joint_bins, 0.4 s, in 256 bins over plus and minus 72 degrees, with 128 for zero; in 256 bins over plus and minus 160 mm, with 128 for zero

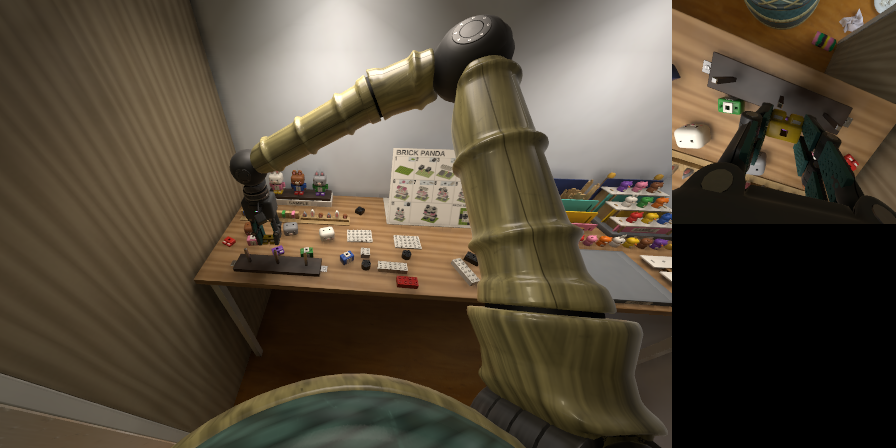R joints 124 18 54 107 -62 -62 87, 670 35 889, -1 -1 -100, 28 96 -2, 39. Torso joints 521. Base. Head -16 41. Camera 131 -24 1377, 72 -21 -66, -28 -96 0

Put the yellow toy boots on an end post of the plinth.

125 115 128 114 134 129 131 63 129 128 128 128 128 128
